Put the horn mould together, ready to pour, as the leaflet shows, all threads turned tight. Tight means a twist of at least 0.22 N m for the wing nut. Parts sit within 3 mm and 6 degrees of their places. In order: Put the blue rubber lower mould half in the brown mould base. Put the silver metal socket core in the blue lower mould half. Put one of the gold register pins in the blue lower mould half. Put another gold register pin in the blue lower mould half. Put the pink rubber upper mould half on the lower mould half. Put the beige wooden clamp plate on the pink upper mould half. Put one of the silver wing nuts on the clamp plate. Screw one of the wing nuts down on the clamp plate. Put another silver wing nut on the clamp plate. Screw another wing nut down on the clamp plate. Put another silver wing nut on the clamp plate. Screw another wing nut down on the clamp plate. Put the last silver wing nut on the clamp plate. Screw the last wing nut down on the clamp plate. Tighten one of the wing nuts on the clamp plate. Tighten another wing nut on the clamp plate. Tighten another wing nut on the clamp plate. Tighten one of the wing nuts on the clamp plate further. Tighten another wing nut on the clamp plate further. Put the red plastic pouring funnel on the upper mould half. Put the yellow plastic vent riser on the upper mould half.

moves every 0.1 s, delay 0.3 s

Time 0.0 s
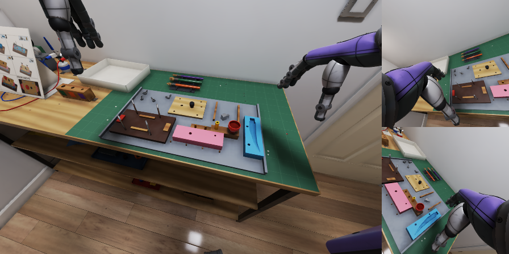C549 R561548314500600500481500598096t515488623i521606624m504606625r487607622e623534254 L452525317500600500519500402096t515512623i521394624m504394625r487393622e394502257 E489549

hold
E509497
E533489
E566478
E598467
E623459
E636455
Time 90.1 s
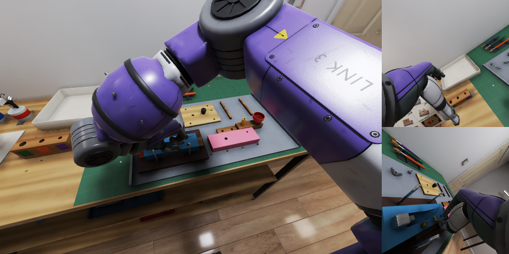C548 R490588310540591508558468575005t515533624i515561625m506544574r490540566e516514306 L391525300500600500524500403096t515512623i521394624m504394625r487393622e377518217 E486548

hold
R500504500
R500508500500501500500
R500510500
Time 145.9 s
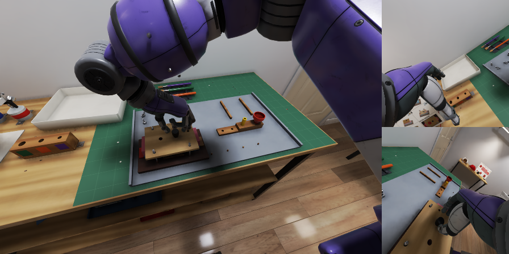C548 R488575317501600499597499525031t515523624i524569625m506570625r490540565e531500306 L391525300500600500524500403096t515512623i521394624m504394625r487393622e377518217 E486548

hold
Ri500501500
Rt500497501i499506502m500496498
Rt500486502i497517503m499484487
Rt500474501i496527501m499474468
Rt500470498i495528497m500480462
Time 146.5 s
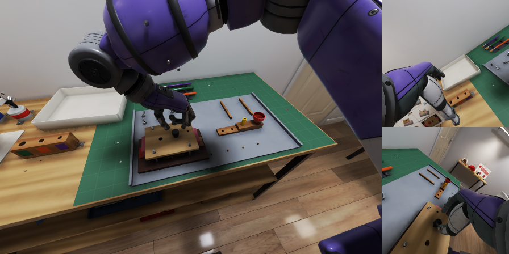C548 R488572317502600499597499525031t515523624i524570625m506570625r490540566e531498305 L391525300500600500524500403096t515512623i521394624m504394625r487393622e377518217 E486548

Rt500477496i494519495m501491469
Rm501499480
Rm501499490
hold
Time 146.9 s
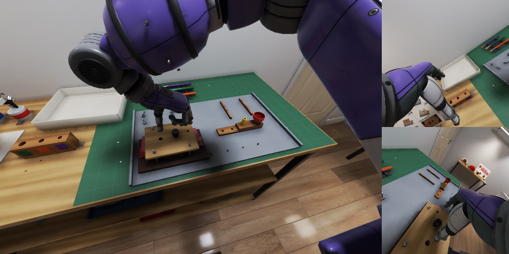C548 R488572317502600499597499525056t515500626i520597627m505545595r490540566e531498305 L391525300500600500524500403096t515512623i521394624m504394625r487393622e377518217 E486548

Rt500508501i499498500m500500498
R499498503500498500500t501514502i500492501
R497496505500495500500t500517501i500490500
R496496506500494500500t500514501
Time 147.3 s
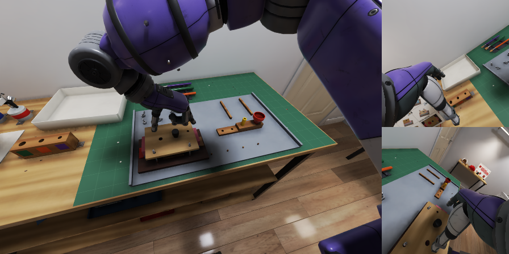C548 R488572317502600499597499525070t515488623i515602625m506544576r490540566e531498305 L391525300500600500524500403096t515512623i521394624m504394625r487393622e377518217 E486548

R496497507500494499500t500512500
R495499511500491499500t500513500i500495499
R492501515501487500500t500511500i500489500
R490502517501484500500t500510500i500488500
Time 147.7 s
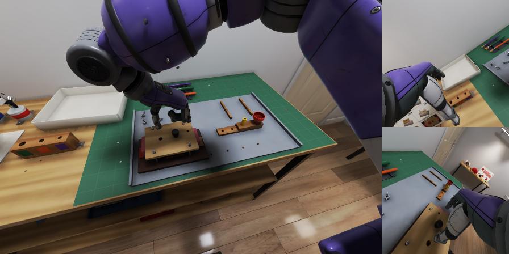C548 R487571318502600499596499529049t515503624i515591627m506544574r490540566e531498305 L391525300500600500524500403096t515512623i521394624m504394625r487393622e377518217 E486548

R490503519501483500500t500509500i500489500
R490504519501483500500t500508500i500488500
R490504520501483500500t500509500i500488500
R489504520501482500500t500510500i500487500e498501500
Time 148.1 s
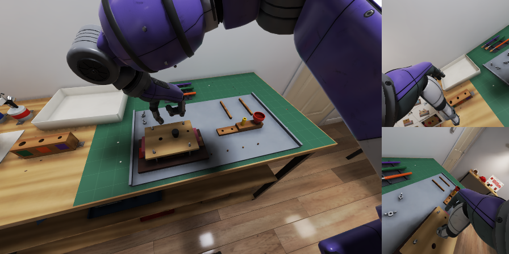C548 R484571325503600500588498547029t515518625i515580626m506544574r490540566e529499305 L391525300500600500524500403096t515512623i521394624m504394625r487393622e377518217 E486548

R489504520501482500500t500503499i500496499
R489504519501483500500t501508498i501492498m500500498r500500498
R490505519501483500500t500502500i500497500m500499500r500500501
R490506519501483500500t500504499i500495499m500499500r500499500
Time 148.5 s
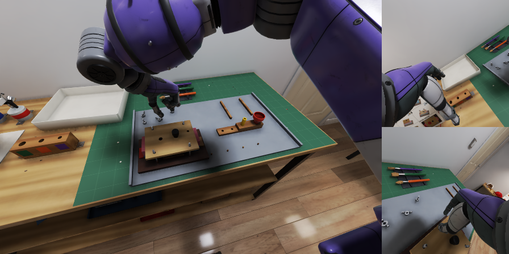C548 R480572332503600501575497566014t515527625i515568626m506544574r490540566e529500305 L391525300500600500524500403096t515512623i521394624m504394625r487393622e377518217 E486548

R490507519501484501500t501506498i501493498m500500498r500500498
R491509518501485501500t500499500i499500500m500501500r500500501e508514507
R492511516501486501500t500502500i500498500m500501500r500501500e508515507
R494515513501489500500t500506499i501494499m500500498r500501498
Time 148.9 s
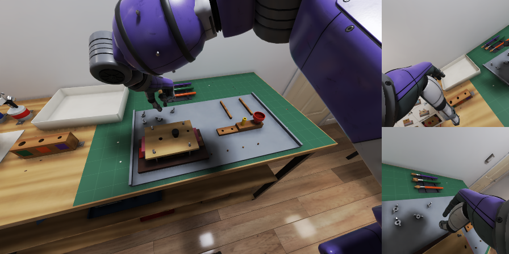C548 R475575342503600503553496585003t515534624i516560625m506543574r490540566e530502306 L391525300500600500524500403096t515512623i521394624m504394625r487393622e377518217 E486548

R495518510501491500500t500499500i500501500m500500501r500500501
R495519508501492501500t499496501i499505501r500499501
R496518508500493501500i499507502e502517505
R497516505500496500500e502516504
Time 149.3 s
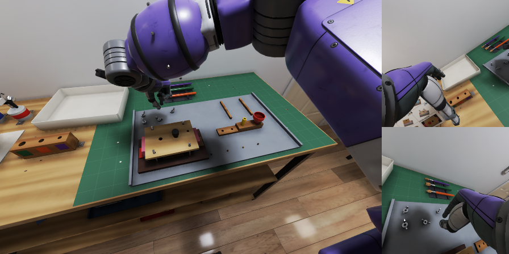C548 R471580349502600504534495594000t516537623i516556624m506544573r490541565e531507309 L391525300500600500524500403096t515512623i521394624m504394625r487393622e377518217 E486548

R499513502e501515504
R499512500e501509502
R500512500500499500500e500508501
R500505500
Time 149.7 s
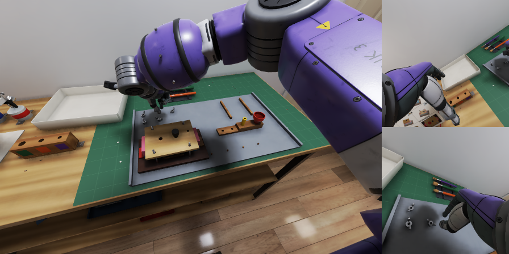C548 R470587352501600505525495597003t515534624i516560625m506544574r490540566e532514311 L391525300500600500524500403096t515512623i521394624m504394625r487393622e377517217 E486548

R500502500
R500501500
hold
R500501500
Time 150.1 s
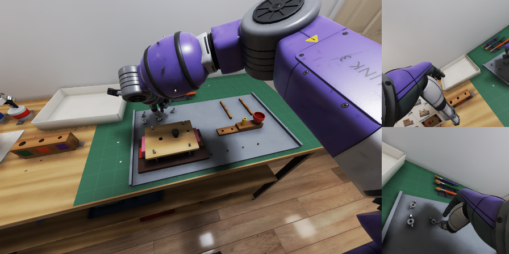C548 R469592352502600505524495597004t515533624i516561625m506544574r490540566e532517311 L391525300500600500524500403096t515512623i521394624m504394625r487393622e377518217 E486548

R500508500
R499515500
R499517500
R500515500
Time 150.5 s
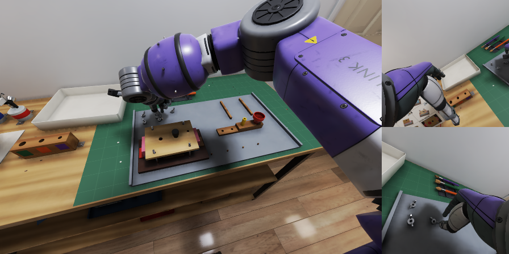C548 R469592352501600505524495597004t515533624i516561625m506544574r490540566e532518311 L391525300500600500524500403096t515512623i521394624m504394625r487393622e377518217 E486548

R501510500
hold
hold
hold
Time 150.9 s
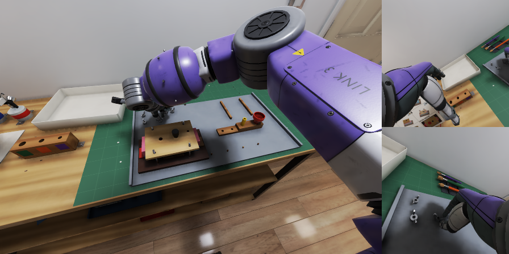C548 R469599352501600505524495597004t515533624i516561625m506544574r490540566e531522312 L391525300500600500524500403096t515512623i521394624m504394625r487393622e377518217 E486548

Rt500504500i500495500
hold
Rt500504500i500495500
Rt500504500i501494500
Ri501495500
Rt500503500i501495499
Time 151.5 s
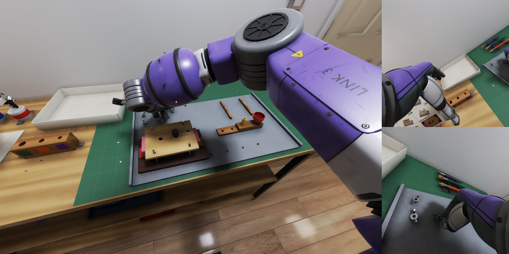C548 R469600352501600505524495597000t515536624i516558626m506544574r490540566e531523312 L391525300500600500524500403096t515512623i521394624m504394625r487393622e377518217 E486548

Rt501502499i501495498
Rt501506498i501492497m500500498r500501499
Rt502511496i502489496m500500497r500500497
Rt501512496m500500497
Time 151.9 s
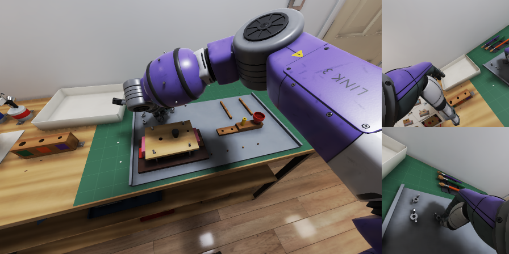C548 R469600352501600505524495597000t515538624i516554626m506544574r490540566e531523312 L391525300500600500524500403096t515512623i521394624m504394625r487393622e377518217 E486548

Rm500500497r500500497
R500497500i501489496m500500497r500500497
R500491500m500500497
R500482500m500500497r500500497
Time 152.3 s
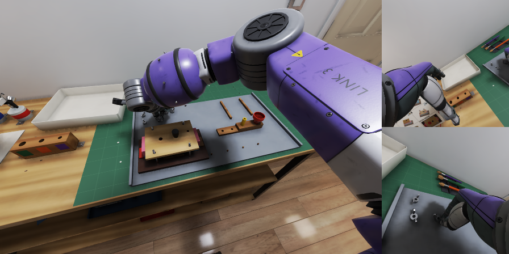C548 R469600352501600505524495597000t515539624i517552626m506544571r490540563e531523312 L391525300500600500524500403096t515512623i521394624m504394625r487393622e377518217 E486548

R500474499500499500500
R500467493500491500500t502510497m500500497r500501497
R500463485501479500500
R500467479501470500500m500500497r500501498
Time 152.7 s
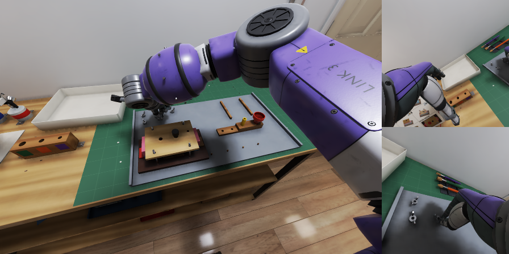C548 R469597352501600505524495597000t514539624i516552626m506544568r490540561e532521312 L391525300500600500524500403096t515512623i521394624m504394625r487393622e377518217 E486548

R501478476501464500500e540482498
R501487475501462500500e539488497
R500489474501462501500t503511496m500501499r500501499e538492496
R500489474500462501500e535495495
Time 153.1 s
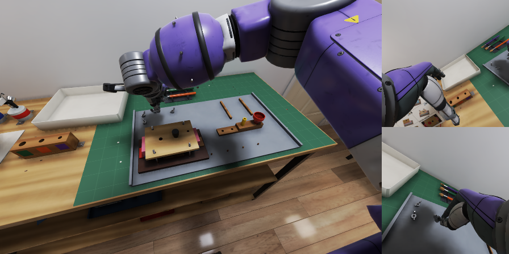C548 R469581347500600507496493600000t514539624i516552626m506544565r490541557e542511311 L391525300500600500524500403096t515512623i521394624m504394625r487393622e377518217 E486548

R501489474500461501500e533497494
R501493477500465501500e526497494
R500500483500474501500
R499504490500484501500
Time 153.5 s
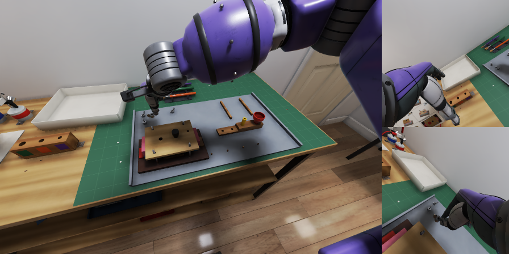C548 R469575335495600507443492582000t515539624i516552626m506545563r490542556e558507310 L391525300500600500524500403096t515512623i521394624m504394625r487393622e377518217 E486548

hold
hold
R500500500499500500500
hold
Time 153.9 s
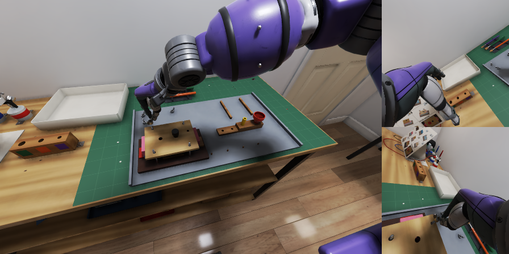C548 R469574327492600506415490553000t515539624i516552626m506545563r490542556e566506308 L391524300500600500524500403096t515512623i521394624m504394625r487393622e377518217 E486548

hold
R501503500
R501506500500500501500
R501506500
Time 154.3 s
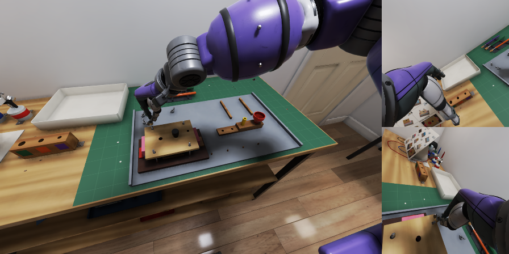C548 R469574327492600505415490552000t515539624i516552626m506545563r490542556e566507308 L391524300500600500524500403096t515512623i521394624m504394625r487393622e377518217 E486548

R500505500
R500505500
R500506500
hold
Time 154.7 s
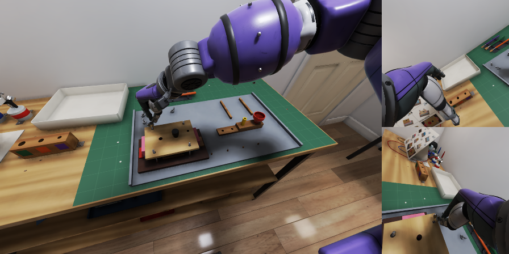C548 R469576327491599505415490552000t515539624i516552626m506545563r490542556e567508308 L391524300500600500524500403096t515512623i521394624m504394625r487393622e377518217 E486548

R500501500
hold
hold
R500503500
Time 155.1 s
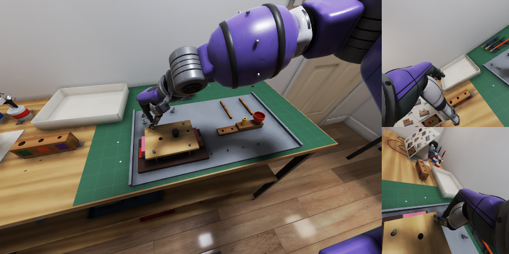C548 R470578327491599504415490552000t515539624i516552626m506545563r490542556e567510309 L391524300500600500524500403096t515512623i521394624m504394625r487393622e377518217 E486548

R500505500
hold
R500501500
hold
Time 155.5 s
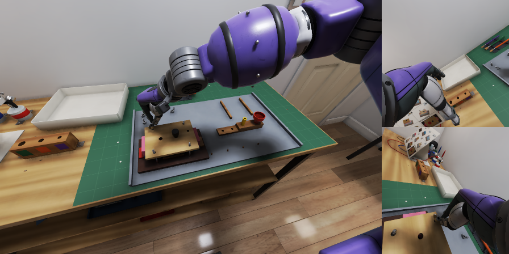C548 R469578327491599505415490552000t515539624i516552626m506545563r490542556e567510309 L391524300500600500524500403096t515512623i521394624m504394625r487393622e377518217 E486548

hold
Rt501505498i501494498
Rt500499500i500499500
Ri500501500
Rt500499500i500502500
R500500500t500498500i500502500
Rt500497500i499504500
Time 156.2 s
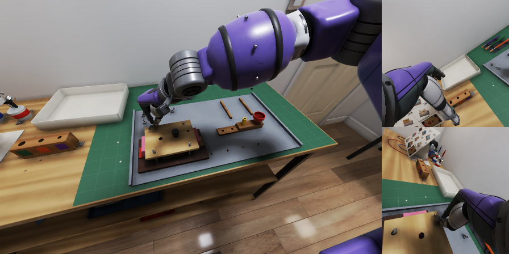C548 R469579327491599505415490552000t515538624i516553626m506545563r490542556e566511309 L391524300500600500524500403096t515512623i521394624m504394625r487393622e377518217 E486548

Rt500491500i498513499m500499504r500499504
Rt500487500i498522497m500500506r500498506
Rt500483500i499525497m500499504r500498507
Rt500487500i500516499m500498505r500499506
Rt500493500i500505501m500499505
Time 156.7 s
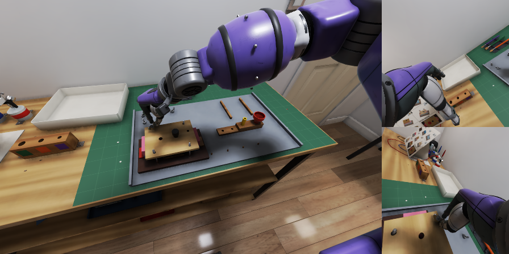C548 R469579327491599505415490552005t515532624i516558626m506544565r490542558e566511309 L391524300500600500524500403096t515512623i521394624m504394625r487393622e377518217 E486548

Rm500500505
Rm500501503r500500501
hold
Rm500500501
